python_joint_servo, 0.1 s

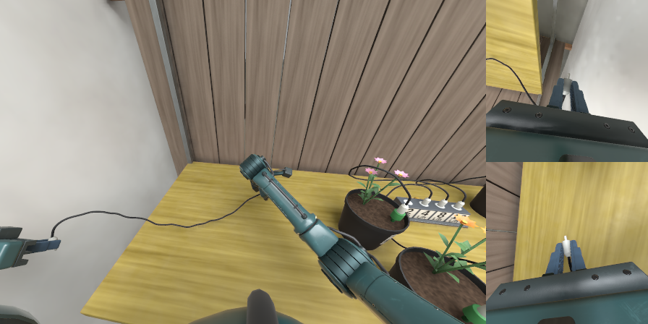R joints 47 -4 -44 74 -5 -107 -69, 573 -67 95, 41 -38 -83, -90 -30 -31, 14. L joints -27 31 60 125 62 -91 -19, 291 520 137, 58 2 -81, 0 100 2, 14. Torso joints 401. Base. Camera 117 8 546, 82 7 -57, 9 -100 0
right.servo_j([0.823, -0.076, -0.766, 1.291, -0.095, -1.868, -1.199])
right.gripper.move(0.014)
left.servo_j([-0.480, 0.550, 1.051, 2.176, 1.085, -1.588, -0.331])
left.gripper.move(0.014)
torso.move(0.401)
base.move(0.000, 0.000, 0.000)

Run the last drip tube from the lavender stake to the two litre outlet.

right.servo_j([0.864, -0.092, -0.657, 1.301, -0.046, -1.879, -1.156])
right.gripper.move(0.000)
left.servo_j([-0.368, 0.614, 0.934, 2.159, 1.014, -1.523, -0.218])
left.gripper.move(0.000)
